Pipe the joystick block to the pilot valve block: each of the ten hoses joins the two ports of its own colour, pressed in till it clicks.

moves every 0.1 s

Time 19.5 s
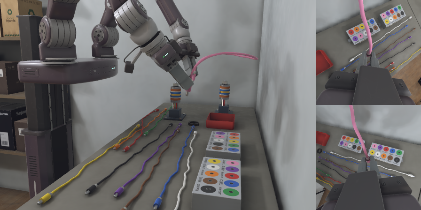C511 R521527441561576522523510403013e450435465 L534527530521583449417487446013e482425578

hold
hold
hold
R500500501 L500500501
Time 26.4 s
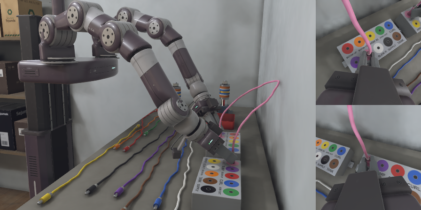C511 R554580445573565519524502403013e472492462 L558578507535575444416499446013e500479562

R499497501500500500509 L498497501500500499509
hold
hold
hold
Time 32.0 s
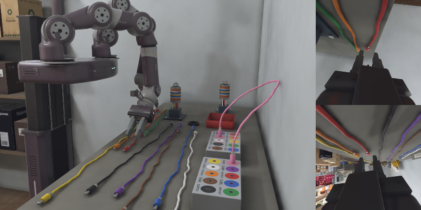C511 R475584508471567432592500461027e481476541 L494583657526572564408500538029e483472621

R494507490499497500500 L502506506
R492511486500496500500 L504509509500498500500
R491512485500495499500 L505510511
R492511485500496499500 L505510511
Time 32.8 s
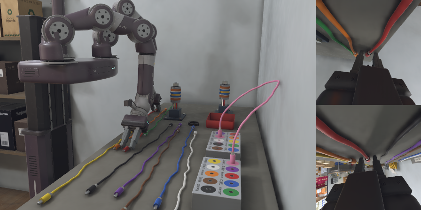C511 R471592499476567430595500468027e482484538 L497591664524572565406500535029e484480626

L499501500
hold
R498501498500499500473 L499500500500500500470
hold
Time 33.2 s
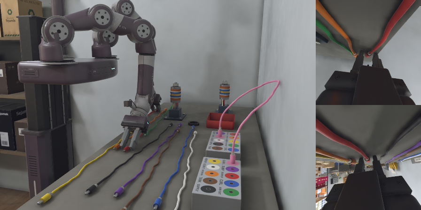C511 R471592499476567429595500468026e482484538 L498591664525572565406500535015e483480626

R498501498500500500500
hold
hold
hold
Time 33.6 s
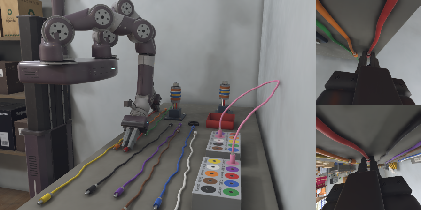C511 R471592499476567429595500468013e482484538 L497591664524572565406500535013e483480626

R498493499 L499492499
R499484500 L498483498499500501500
R500472502502501500500 L497470496498499502500
R499462504504503499500 L496461495497497503500
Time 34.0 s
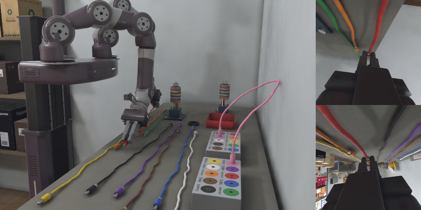C511 R471584499476568431595500467013e481477538 L497583663522574564406499534013e482473625

R499454506506505499500 L495453493494495505500
R500450506508506499500 L495450490492493506500
R501456502511508497500 L496455483490491508500
R501465496513510496500 L498465476488489509500
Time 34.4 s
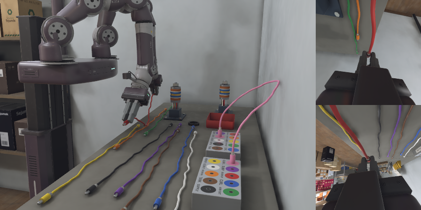C511 R472565501473578444591502459013e477454531 L495564658509582556403493525013e479450620

R502476489513511495500 L500476470486488508500
R503485485513512494500 L503484467485487506500
R502491482512512493500 L504491465485486505500
R502494480511512492500 L505495464486486504500
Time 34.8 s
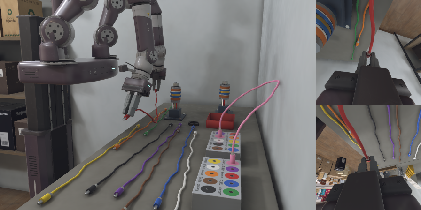C511 R474559495473589464583503444013e473441516 L497558645492592538401488508013e484438617

R503497478511512491500 L505497462486486502500
R503498477511512490500 L506497460485485500500
R503497475510512489500 L507497458485485499500
R505496474510512489500 L508498456486485498500
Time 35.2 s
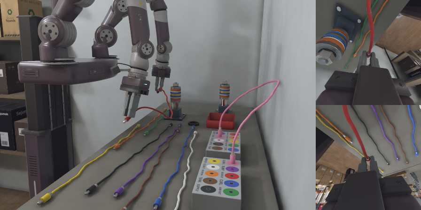C511 R476558486481597483572502430013e469435500 L500557628486597517401488490013e490433614

R505496472510512489500 L509498455486486497500
R506497471509512488500 L510497453485486496500
R506496471509512487500 L511496452485486495500
R507495471509511487500 L512496452486487495500
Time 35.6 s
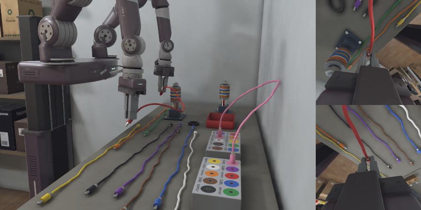C511 R479557473497600499558501419013e463432484 L505556609490599496405490472013e492431609

R508495470508510487500 L512495451486487494500
R509495469507510487500 L513494451485488493500
R510494467507510486500 L515494449485488492500
R513493465507510485500 L519493448485488491500
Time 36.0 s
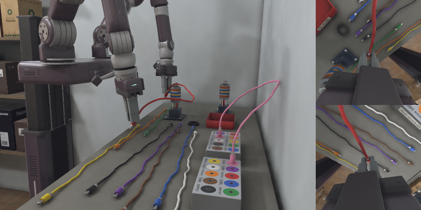C511 R482555459515598509546501411013e455433472 L511554588502597477410492457013e490431602

R517493463507510484500 L523493446485488491500
R521493463507509485500 L527493446485489491500
R525493464506508487500 L531493448486491492500
R528493465505507489500 L534493450487492492500
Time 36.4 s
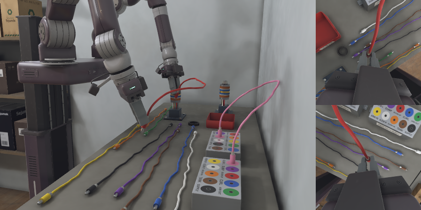C511 R492553444535592515534503406013e449438462 L523552566518590461416493446013e487434594

R532493466505506491500 L538494454489493494500
R534494468505505493500 L540494457490494495500
R537495471504504495500 L542495459492495496500
R539497474503503496500e508514493 L543496461494496497500e520514480
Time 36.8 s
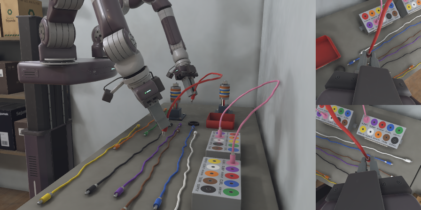C511 R507551430544588519528506404013e452446455 L539550548526584453420491440013e491440586

R541499476502503496500 L544498462495496498500
R543502479502503496500 L544501462494497497500
R544508485502502496500 L541507462495497496500
R545512490501502495500 L539512462496498496500
